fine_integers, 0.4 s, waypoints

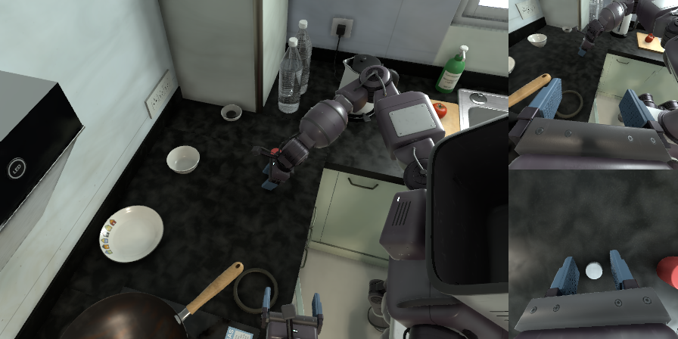R 727 -282 21, 47 11 -88, 22 -97 0, 52. L 549 182 263, 20 -93 -30, -98 -19 -7, 94. Camera 538 435 1050, 19 -57 -80, -96 -29 -2
72658,-28152,2108,-29735,-3362,-7584,5226,54935,18191,26264,15733,-13713,12272,9400

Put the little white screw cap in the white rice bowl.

72650,-28160,2122,-29701,-3201,-7536,2126,54933,18175,26233,15683,-13732,12283,9400
